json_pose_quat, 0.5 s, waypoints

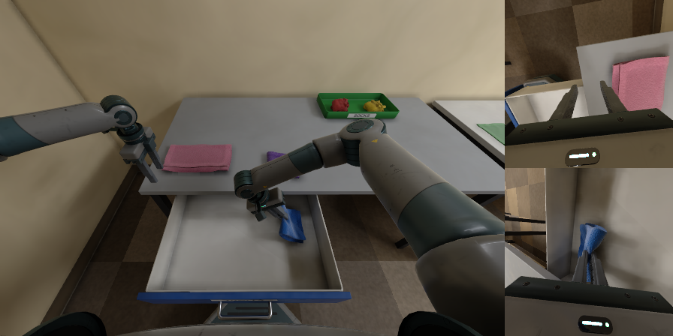R 464 -123 750, -1 -56 -83, 0 83 -56, 8. L 574 362 892, 0 0 -100, 100 0 0, 56. Base. Head 0 49. Camera 134 2 1424, 66 0 -75, 0 -100 0
{"right": {"position": [0.464, -0.123, 0.750], "rotation": [0.003, -0.002, -0.956, 0.292], "gripper": 0.008}, "left": {"position": [0.574, 0.362, 0.892], "rotation": [0.001, -0.708, -0.706, -0.002], "gripper": 0.056}, "base": [0.000, 0.000, 0.000], "head": [-0.001, 0.851]}

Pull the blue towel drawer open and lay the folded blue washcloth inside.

{"right": {"position": [0.466, -0.105, 0.730], "rotation": [0.002, -0.001, -0.962, 0.274], "gripper": 0.004}}
